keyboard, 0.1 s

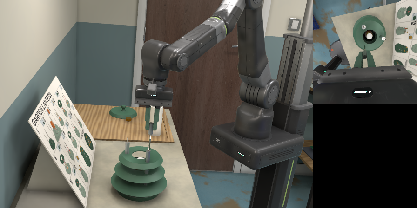R 24 454 1068, 0 100 0, -100 0 0, 12. Base. Camera 1478, 3 34 94, 100 -9 0

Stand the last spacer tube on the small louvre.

> f2 x5
